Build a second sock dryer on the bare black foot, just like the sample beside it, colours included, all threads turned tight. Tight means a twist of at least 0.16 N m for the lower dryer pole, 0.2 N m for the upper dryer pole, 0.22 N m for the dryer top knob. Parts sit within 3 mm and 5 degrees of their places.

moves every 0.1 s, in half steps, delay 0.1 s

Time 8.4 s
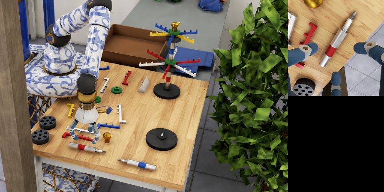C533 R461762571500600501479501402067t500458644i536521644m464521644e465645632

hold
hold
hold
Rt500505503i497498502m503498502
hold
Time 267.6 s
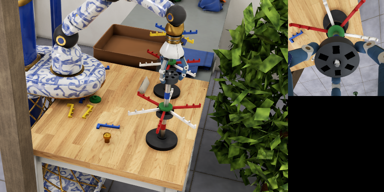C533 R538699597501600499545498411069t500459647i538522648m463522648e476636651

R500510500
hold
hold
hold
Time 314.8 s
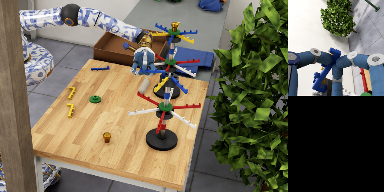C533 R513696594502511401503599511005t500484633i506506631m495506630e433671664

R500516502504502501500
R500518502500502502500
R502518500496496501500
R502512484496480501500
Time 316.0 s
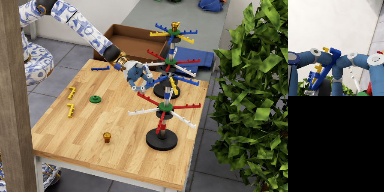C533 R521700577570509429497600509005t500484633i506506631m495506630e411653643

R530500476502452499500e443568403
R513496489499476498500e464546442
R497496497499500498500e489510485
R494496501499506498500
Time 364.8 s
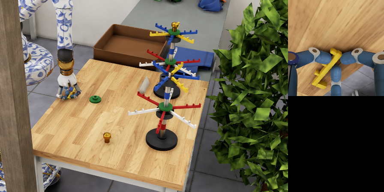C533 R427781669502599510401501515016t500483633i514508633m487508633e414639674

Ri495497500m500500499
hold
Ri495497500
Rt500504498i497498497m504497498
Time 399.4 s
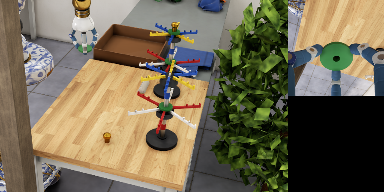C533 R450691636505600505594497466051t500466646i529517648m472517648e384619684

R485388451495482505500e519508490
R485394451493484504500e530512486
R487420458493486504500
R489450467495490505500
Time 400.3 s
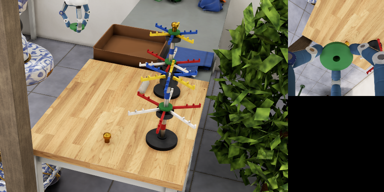C533 R444663622500600499598500481051t500466646i529517648m471517648e389622679

hold
R502500499
hold
hold
hold
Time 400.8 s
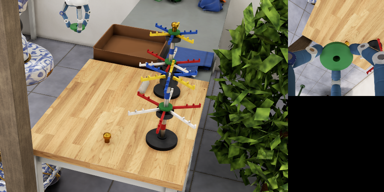C533 R445663622500600499598500481051t500466646i529517648m471517648e390622679

hold
B503500500
B508500500
B514500500
B520501500
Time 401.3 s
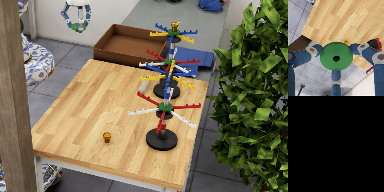C533 R447663622500600499598500481051t500466646i529517648m471517648e391622678

B525501500
B530501500
B534501500
B537501500
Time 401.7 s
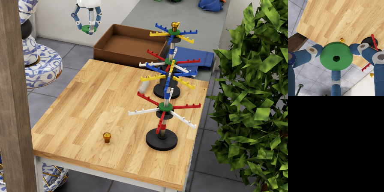C533 R458663619500600499598500481051t500466646i529517648m471517648e401622676

B540501500
R500500500 B543501500
B544501500
B545501500
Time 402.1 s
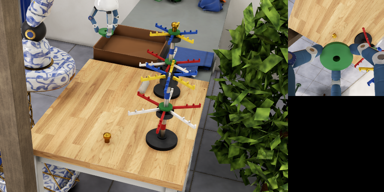C533 R476663615500600499598500481051t500466646i529517648m471517648e418622672

B544501500
B544501500
B542501500
B540501500
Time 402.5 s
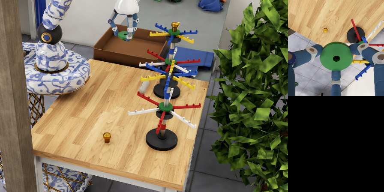C533 R495663610500600499598500481051t500466646i529517648m471517648e437622667

B537501500
B533501500
B528500500
B524500500
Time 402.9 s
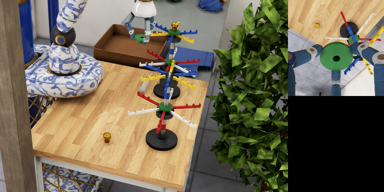C533 R510663606500600499598500481051t500466646i529517648m471517648e453622663

B519500500
B513501500
B507501500
hold
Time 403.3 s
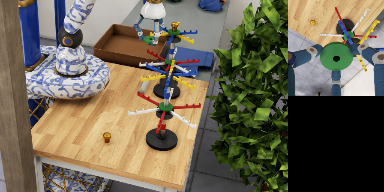C533 R517663604500600499598500481051t500466646i529517648m471517648e462622661

hold
hold
hold
R524510485
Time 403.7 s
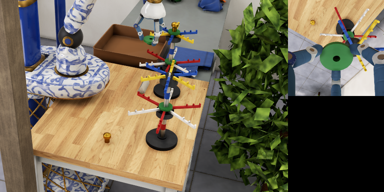C533 R517663605500600499598500481051t500466646i529517648m471517648e462622661

R550522471498500500500
R569540460
R573552457498498500500
R572562457
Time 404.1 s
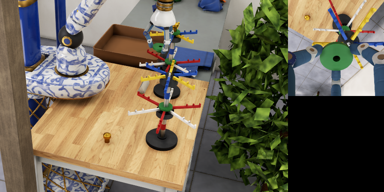C533 R528669598500600499598500482051t500466646i529517648m471517648e472628656

R567566460500498498500
R548562472
R529552482
R512528494
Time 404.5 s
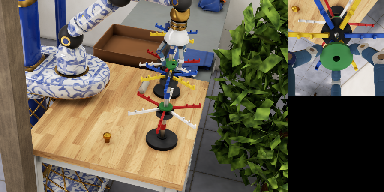C533 R541683591500600499599500483051t500466646i529517648m471517648e484639647

R502510499
R500500500500500500500
R500498500
hold
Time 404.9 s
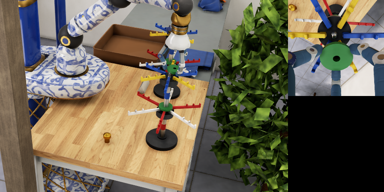C533 R542686590500600499599500483051t500466646i529517648m472517648e485640647

hold
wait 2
R498498501
hold
hold
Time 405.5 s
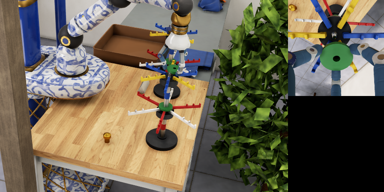C533 R541685591500600499599500483051t500466646i529517648m471517648e485640647

hold
R491502514500498498500
R483504527501498496500
R483502529499500494500
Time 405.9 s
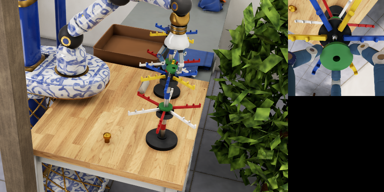C533 R540686592501600499599499484051t500466646i529517648m471517648e483638649

R487504522
R493506511
R497508503
R500510500
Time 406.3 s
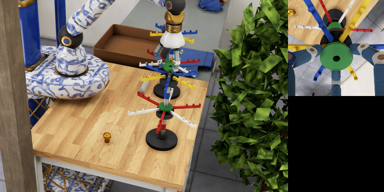C533 R538687596504600499599496483051t500466646i529517648m472517648e479633654

R500512500
R500516500
R500518500
R500518500
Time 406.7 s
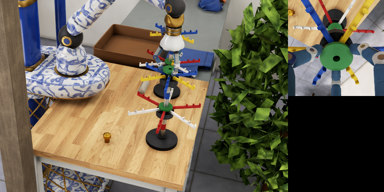C533 R538690596503600499599497483051t500466646i529517648m471517648e479633655

R500516500
R500512500
R498510500e505502505
hold
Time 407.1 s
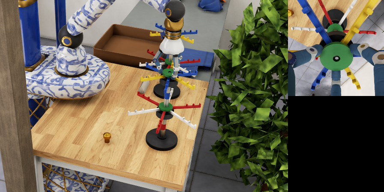C533 R538694596503600499599497483051t500466646i529517648m472517648e479633655

R500502500
hold
R500500500
Rt500491500i506504500m494504500
Ri507504500
Rt500490500m493504500
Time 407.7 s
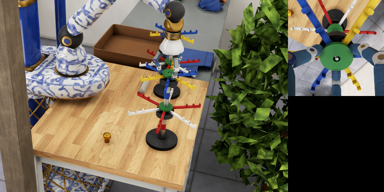C533 R538694596503600499599497483052t500466646i530517648m471517648e480633656

Rt500491500i506503500m494503500
Rt500496500i505503499m495502499
Ri503502499m496502499
Rt500501500
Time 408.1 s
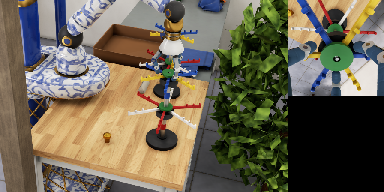C533 R538694596503600499599497483072t500454646i538522648m463521648e480633656

hold
hold
hold
R500486500t500505496i495497494m505497494
R500470500t500509492i490494487m510494487
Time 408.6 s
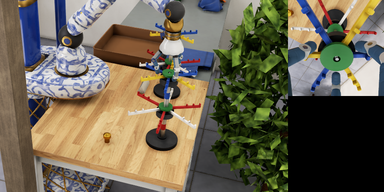C533 R538694596503600499599497483074t500455646i539522647m461523647e480633656

R500446500t500512488i490494487m510494487
R498428501t500510494i499499500m501499500
R484422507502496499500t500505498i496498500m504498500
R464430512504494499500t500498501i498499497m502499497
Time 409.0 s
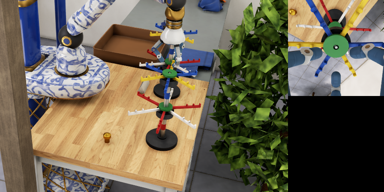C533 R537681597504600499599496484052t500468636i530517638m470517638e479633654

R435462522505490497500t500498498i498499494m502499494
R411500531507486496500t500500496i500500496m500500496
R401526537507484496500t500503498i498499500m502499500
R406544534505486497500t500500499i500500499m500500499
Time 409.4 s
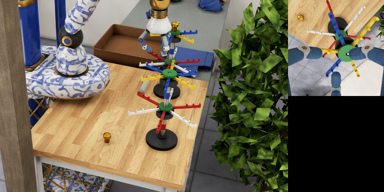C533 R522676602507600504599493492048t500467634i528516633m472516633e466624658

R411558529505486497500t500501501i498499499m502499499
R414566525505488497500t500500499i501500499m499500499
R415574519503488497500
R421582513500488498500t500500498i501501500
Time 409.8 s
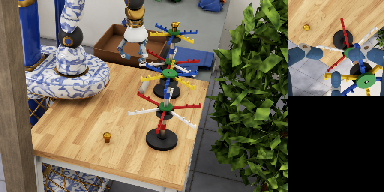C533 R503689608510599507599490502046t500468634i526515633m473515633e445617663

R431590505500490500500t500500499
R439596496500492500500
R450600486498492500500
R458602478496494501500
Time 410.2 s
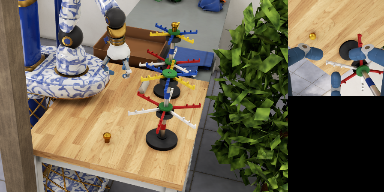C533 R488710608511599508599488509047t500468633i527516633m473515633e436616663

R470602470493494503500
R478602464493494504500e593524472
R485602460492496506500
R492602455492496508500
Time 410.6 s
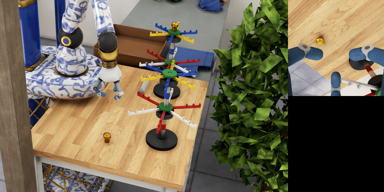C533 R482733601509599505598491515047t500468633i527516633m473515633e451619658

R494604454493496511500
R498602456494496509500
R502586466494496507500
R501564478
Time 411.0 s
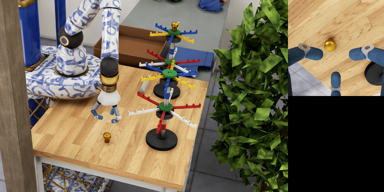C533 R481756591501600502598498518047t500468633i527516633m473515633e471630645

R502534490498500501500
hold
hold
hold
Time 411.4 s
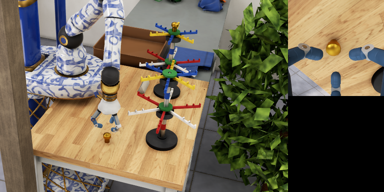C533 R481762589500600500598500519047t500468633i527516633m473515633e475636640

hold
hold
R497526493
R494552488e520532466
R496554491
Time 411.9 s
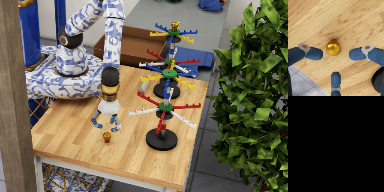C533 R481764589500600500598500519047t500468633i527516633m473515633e476637638

R499544498
R500532502498498500500
R500520500
R500510500500500500500
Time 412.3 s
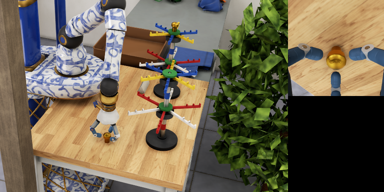C533 R480774588500600500598500519047t500468633i527516633m473515633e479643632

hold
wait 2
Rt500504500i496497500m505498500
hold
Ri496497500
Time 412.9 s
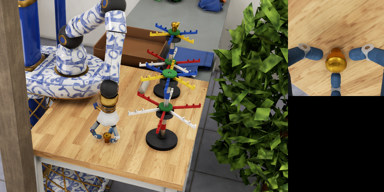C533 R480776588500600500598500519046t500469633i527516633m473515633e479644631

Rt500504500i496498500m504497500
Rt500506500i496498500m504497500
Rt500505500i496498500m504497500
Rt500504500i496497500m505498500
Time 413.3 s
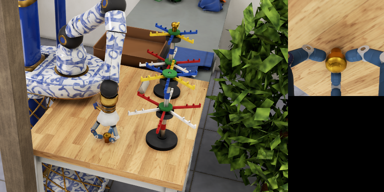C533 R480776588500600500598500519034t500475633i522512633m479512633e479644631

Rt500498500i500500499m505498500
Rt500500499i497498498m502499498
Rt500504497i493496496m506496496
Rt500506497i491495495m507496495
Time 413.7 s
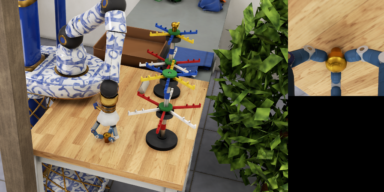C533 R481776588500600500598500519030t500475633i521512633m482510633e479644631

hold
Rt500504498
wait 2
R500490500
R500478500
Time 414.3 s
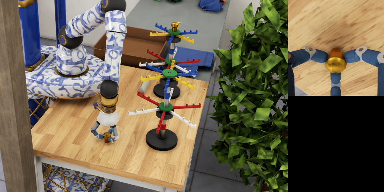C533 R481776588500600500598500519028t500477632i520511632m482510632e479644631

R500460500
R500444500
R501424504500496498500t500505497i491495495m508497495
R502410511500490498500t500506497m509496495
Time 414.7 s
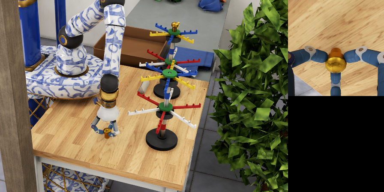C533 R480768588500600500598500519028t500477632i520511632m482510632e477639636

R501400521503482497500i489494494m510496494
R501392529505474495500e437444561
R503388533506466493500e424446560
R506392538506460491500t500507496
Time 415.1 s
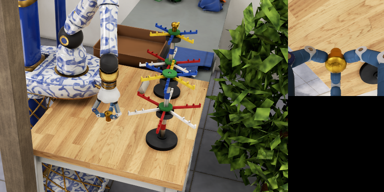C533 R481746592503600501595497532027t500477632i519511632m482510632e466626648

R509394541504456493500
R513396542504454493500
R519396541504450493500
R526398539503446495500
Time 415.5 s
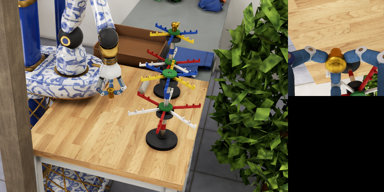C533 R482722601508600505580491559027t500477632i519511632m482510632e445617659

R534402532501446496500
R545404527501444496500
R557408519499444498500
R569414512499446498500
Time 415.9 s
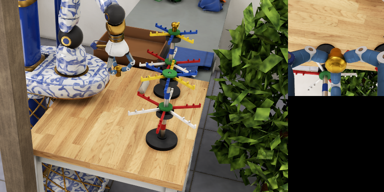C533 R489701608508599509550488586027t500477632i519511632m482510632e435615663

R580422502496448499500
R586430493496450499500
R591440486494454501500
R597448479494456501500
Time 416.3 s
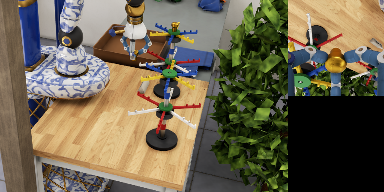C533 R505683609505600508512491599027t500477632i519511632m482510632e445617662

R602460476492458500500
R603474473492462500500
R601500470491464502500e598556465
R595526471491468502500e588560467
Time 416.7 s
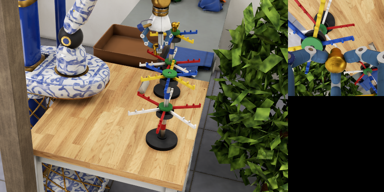C533 R527674605501600504481497598027t500477632i519511632m482510632e466625656

R566546480494478501500e554542480
R531552489e521518497
R509532496499498498500
R502512499
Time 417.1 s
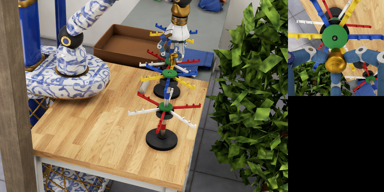C533 R541682600499600500464500593027t500477632i519511632m482510632e479634651

Rt500506497i489494493m510497495
hold
R499498498500498500500
R492500492500484500500
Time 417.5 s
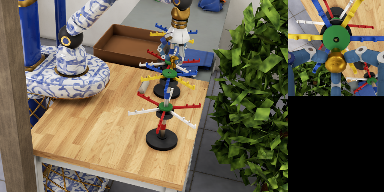C533 R541684600500600499464501593027t500477632i519511632m483510632e479634651

R485504484500472500500
R484504482500474500500
R489502487500480502500
R493504494500488502500
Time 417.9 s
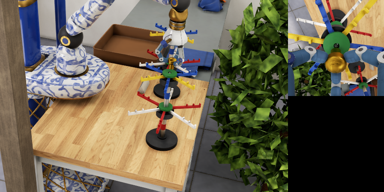C533 R539685597500600499450500587027t500477632i519511632m483510632e478633650

R498506500
R500506500
R500508500
R498510500
